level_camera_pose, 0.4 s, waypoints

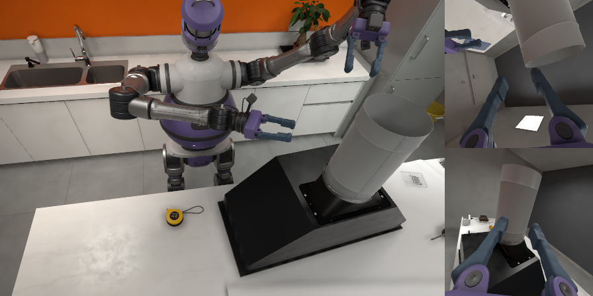R 225 547 538, 93 -15 -33, -33 1 -94, 40. L 379 366 596, -20 54 -82, 96 -4 -26, 45. Camera 1034, 5 76 64, 100 -6 0
R556637385593485467467501406040 L595592399480554418596496474045

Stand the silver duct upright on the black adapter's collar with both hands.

R555637385593485467467501406040 L595592401480554419596497474045
